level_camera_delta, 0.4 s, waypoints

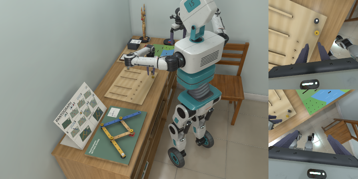R 311 1012 1778, 0 100 0, 85 0 53, 128. L 56 1242 1629, 0 100 -1, 99 0 12, 39. Base. Camera 1344, -5 66 75, 100 8 0

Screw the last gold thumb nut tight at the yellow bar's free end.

R500500500500500500500 L520509543501498500500 B500500500
